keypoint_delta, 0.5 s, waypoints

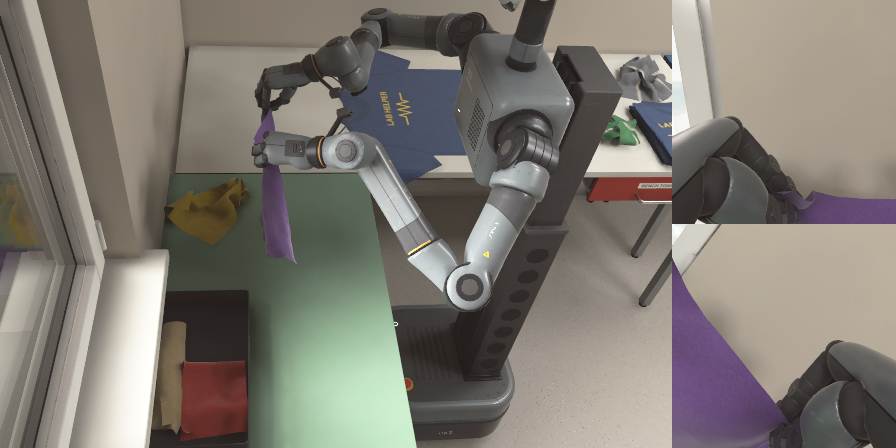R -91 955 1299, -37 93 4, -92 -36 -16, 0, tips 15 41 123, 24 48 124, 6 48 125, -13 47 121. L -79 918 1095, -43 73 53, 90 37 22, 0, tips 15 -41 123, 24 -49 124, 6 -49 124, -13 -48 121. Base. Camera 2133, 6 72 70, 100 -8 0

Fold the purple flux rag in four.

R498485487486489537487488536t506531485i498482491m500490494r500500500 L499518493489491506490493501t506471485i498518492m500509495r500500500
